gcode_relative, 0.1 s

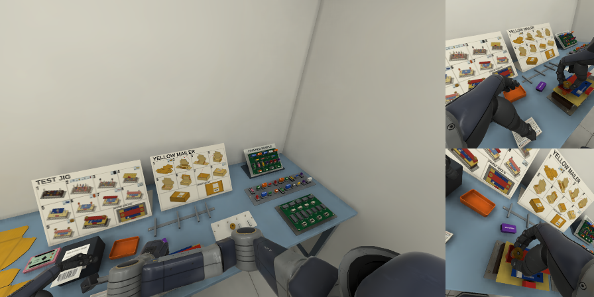R 408 111 105, -1 0 -100, 98 -19 -1, 22, tips 14 27 124, 24 64 126, 6 64 125, -10 43 56, -22 42 51. L 412 304 147, 0 -56 -83, -94 29 -19, 96, tips 15 12 123, 21 -106 124, 4 -106 125, -13 -107 122, -28 -104 102. Base. Camera 117 -28 715, 80 -30 -53, -35 -94 0

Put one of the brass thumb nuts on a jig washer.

T1 G91 G1 X0.0 Y-0.4 Z-0.3 A-0.1 B0.0 C11.8 S27.7
T1 M100 (thumb) 0.3 -1.8 0.0
T1 M100 (index) 0.0 1.7 0.0
T1 M100 (middle) -0.1 1.8 0.1
